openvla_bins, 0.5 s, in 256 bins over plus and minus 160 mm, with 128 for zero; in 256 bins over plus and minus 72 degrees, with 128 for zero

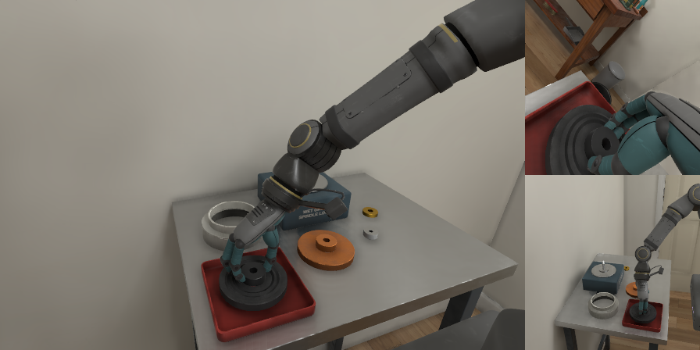R -15 151 467, -1 91 41, -90 16 -40, 33, tips 13 15 104, 17 60 105, 3 60 105. Base. Camera 374, 2 -91 -41

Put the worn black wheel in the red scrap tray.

128 132 130 128 128 128 59 127 116 132 128 136 131 127 132 129 128 128 128
